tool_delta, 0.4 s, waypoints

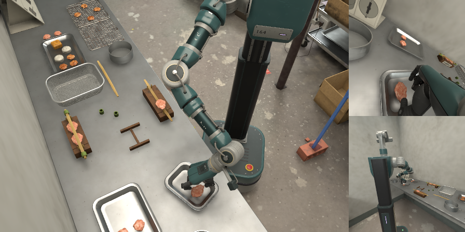R 81 1096 497, 0 100 -1, -99 0 -16, 31, tips 16 16 107, 16 79 107, 6 43 74, -10 40 66, -21 39 59. Base. Camera 1134, 0 80 61, 100 1 0

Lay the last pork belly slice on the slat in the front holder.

R496501535500499499500t500500500i500500500m500500500r500500499l500500500 B500500500
